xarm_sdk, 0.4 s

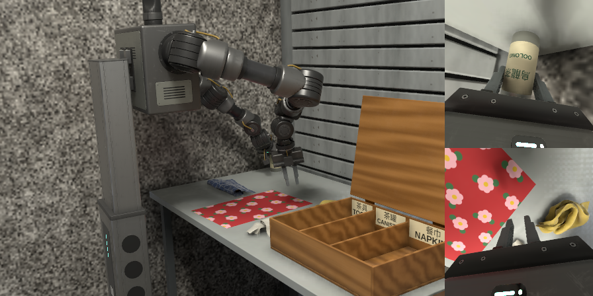R 498 -110 110, 18 2 -98, 87 -47 15, 24. L 741 429 71, 65 50 -57, -60 80 0, 55. Base. Camera -468 -1693 639, 39 90 -21, 91 -41 -6
right.set_servo_cartesian([498.1, -109.6, 109.7, 171.2, -6.0, 62.8])
right.set_gripper_position(182)
left.set_servo_cartesian([740.6, 429.4, 70.8, 179.6, 55.1, -143.4])
left.set_gripper_position(424)
base.move(0.0, 0.0, 0.0)

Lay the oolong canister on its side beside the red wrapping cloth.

right.set_servo_cartesian([504.9, -107.7, 109.1, 171.7, -5.5, 65.5])
right.set_gripper_position(211)
left.set_servo_cartesian([730.1, 390.1, 102.7, 179.8, 53.4, -141.3])
left.set_gripper_position(356)
